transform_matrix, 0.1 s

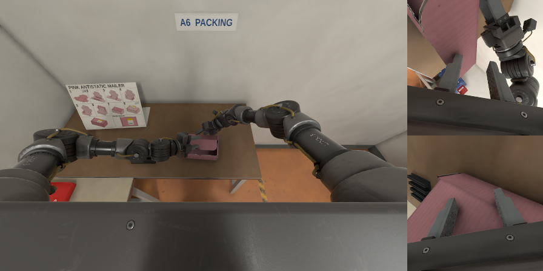R 596 15 887, 5 64 -77, 32 -74 -60, 56. L 468 33 1004, 50 -66 -56, 59 -21 78, 38. Base. Head 0 58. Camera 119 0 1619, 53 0 -85, 0 -100 0
right matrix: 0.947 0.316 0.051 0.596 0.212 -0.738 0.641 0.015 0.240 -0.597 -0.766 0.887; gripper: 0.056
left matrix: 0.633 0.591 0.500 0.468 0.719 -0.210 -0.663 0.033 -0.287 0.779 -0.558 1.004; gripper: 0.038
base: 0.000 0.000 0.000
head: 0.002 1.010

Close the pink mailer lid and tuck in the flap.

right matrix: 0.947 0.319 0.049 0.595 0.215 -0.738 0.639 0.015 0.240 -0.594 -0.768 0.887
left matrix: 0.630 0.592 0.502 0.467 0.722 -0.210 -0.659 0.033 -0.285 0.778 -0.560 0.981
